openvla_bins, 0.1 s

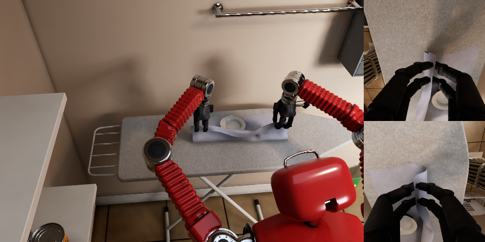R 430 25 1384, 1 73 68, 5 68 -73, 0, tips 19 -20 145, 18 -6 143, -18 -6 142, -18 -20 144. L 81 39 1376, 2 73 68, -5 -68 73, 0, tips 19 21 145, 18 7 142, -18 5 143, -18 18 144. Camera 1944, -1 -72 -69

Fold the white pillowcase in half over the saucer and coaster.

126 120 138 128 128 128 0 128 128 128 128 128 128 128 128 128 128 128 128 127 120 138 128 128 128 0 128 128 128 128 128 128 128 128 128 128 128 128
